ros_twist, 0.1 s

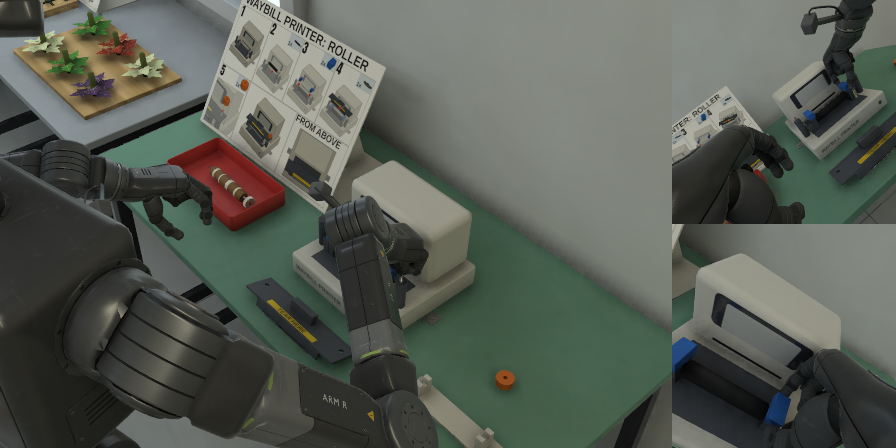R 523 -153 95, 4 13 -99, 97 -26 1, 19, tips 15 23 125, 15 72 125, 7 43 68, -10 41 60, -21 40 54. L 383 139 152, 25 -24 -94, -83 44 -34, 35, tips 15 -22 125, 23 -71 125, 6 -71 125, -10 -40 66, -22 -39 60. Base. Camera -303 -647 1052, 61 44 -66, 58 -81 -1

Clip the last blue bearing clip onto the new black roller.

right_twist: {linear: {x: 0.000, y: -0.001, z: 0.079}, angular: {x: 0.00, y: 0.00, z: 0.00}}
right_gripper: {position: 0.030}
right_thumb: {thumb_x: 0.000, thumb_y: 0.000, thumb_z: 0.000}
right_index: {index_x: 0.004, index_y: -0.011, index_z: -0.002}
right_middle: {middle_x: -0.005, middle_y: 0.000, middle_z: 0.017}
right_ring: {ring_x: 0.000, ring_y: -0.005, ring_z: 0.019}
right_little: {little_x: 0.000, little_y: 0.000, little_z: 0.000}
left_twist: {linear: {x: 0.000, y: 0.000, z: 0.000}, angular: {x: 0.00, y: 0.00, z: 0.00}}
left_gripper: {position: 0.034}
left_thumb: {thumb_x: 0.000, thumb_y: 0.000, thumb_z: 0.000}
left_index: {index_x: 0.000, index_y: 0.000, index_z: 0.000}
left_middle: {middle_x: 0.000, middle_y: 0.000, middle_z: 0.000}
left_ring: {ring_x: 0.000, ring_y: 0.000, ring_z: 0.000}
left_little: {little_x: 0.000, little_y: 0.000, little_z: 0.000}
cmd_vel: {linear: {x: 0.000, y: 0.000}, angular: {z: 0.00}}
